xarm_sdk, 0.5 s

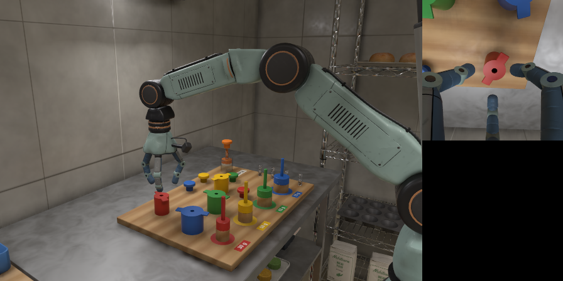R 578 138 116, -1 0 -100, 37 93 -1, 58, tips 0 -37 146, 32 19 146, -32 19 146. Base. Camera -92 721 477, 62 -74 -26, -76 -64 0
arm.set_servo_cartesian([578.3, 138.0, 116.2, -179.6, -0.5, 158.4])
arm.set_gripper_position(349)
arm.move_thumb(0.0, -37.2, 146.2)
arm.move_index(31.9, 18.6, 146.0)
arm.move_middle(-32.5, 18.8, 146.1)
base.move(0.0, 0.0, 0.0)

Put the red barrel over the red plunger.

arm.set_servo_cartesian([580.5, 142.4, 103.2, -180.0, -0.3, 158.4])
arm.set_gripper_position(353)
arm.move_thumb(0.0, -36.6, 146.2)
arm.move_index(32.7, 18.8, 145.9)
arm.move_middle(-32.8, 18.6, 145.8)
base.move(-0.2, 0.2, 0.0)
